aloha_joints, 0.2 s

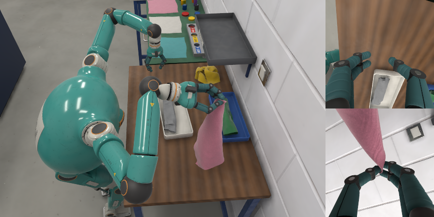R joints 128 102 -41 123 72 -92 -13, 495 -343 437, 93 -17 -31, 27 91 32, 0, tips 0 -6 143, 12 7 145, -12 6 145. L joints 141 95 -95 123 -67 90 55, 412 275 117, 0 0 -100, 100 -1 0, 40, tips 0 29 145, 12 -28 147, -12 -28 147. Torso joints 367. Base. Camera 176 -873 1045, 16 66 -74, 97 -24 -1
[2.458, 1.653, -1.657, 2.143, -1.164, 1.576, 0.959, 0.32, 0.000, 0.029, 0.145, 0.012, -0.028, 0.147, -0.012, -0.028, 0.147, 2.230, 1.779, -0.710, 2.141, 1.250, -1.606, -0.232, 0.00, 0.000, -0.006, 0.143, 0.012, 0.007, 0.145, -0.012, 0.006, 0.145, 0.367, 0.000, 0.000, 0.000]

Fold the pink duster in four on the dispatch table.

[2.458, 1.652, -1.657, 2.143, -1.164, 1.576, 0.960, 0.32, 0.000, 0.029, 0.145, 0.012, -0.028, 0.147, -0.012, -0.028, 0.147, 2.231, 1.765, -0.711, 2.140, 1.242, -1.613, -0.225, 0.00, 0.000, -0.001, 0.141, 0.012, 0.002, 0.143, -0.012, 0.002, 0.143, 0.367, -0.001, -0.002, -0.002]
